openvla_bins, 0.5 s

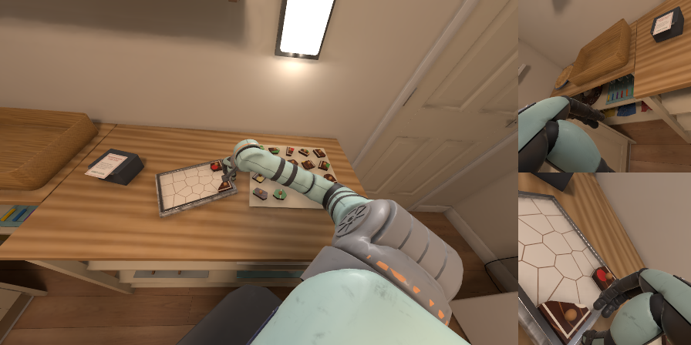R -110 15 652, -10 67 73, -56 -64 52, 24, tips 13 21 104, 20 58 105, 6 58 105. L -542 249 79, -9 67 73, 67 59 -46, 81, tips 13 10 103, 18 -89 104, 3 -90 105. Base. Head -42 42. Camera 577, 9 -67 -73

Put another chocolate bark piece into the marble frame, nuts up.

211 118 137 124 162 164 77 128 128 128 128 128 128 128 128 128 128 128 128 128 128 128 255 128 128 128 128 128 128 128 128 128 128 128 128 128 128
